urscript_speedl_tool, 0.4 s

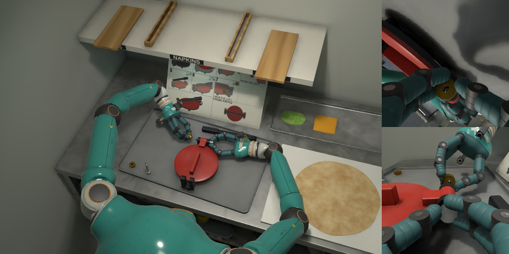R -11 1330 972, -95 10 30, 30 0 95, 5, tips 0 -12 144, 12 7 145, -12 14 146. L -115 1331 1014, 52 46 -72, 45 57 69, 11, tips 0 18 146, 12 -3 145, -12 -17 147. Base. Camera 1374, -6 78 62, 100 7 0

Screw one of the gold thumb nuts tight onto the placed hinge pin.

speedl(in_tool([-0.001, -0.002, 0.003, 0.00, 0.00, 0.00]), a=5) # right
rq_move(255) # right
set_thumb([0.000, -0.011, 0.008]) # right
set_index([0.000, 0.009, 0.005]) # right
set_middle([0.000, 0.007, 0.005]) # right
speedl(in_tool([0.000, 0.000, 0.000, 0.00, 0.00, 0.00]), a=5) # left
rq_move(255) # left
set_thumb([0.000, 0.000, 0.000]) # left
set_index([0.000, 0.000, 0.000]) # left
set_middle([0.000, 0.000, 0.000]) # left
set_base([0.000, 0.000, 0.000])
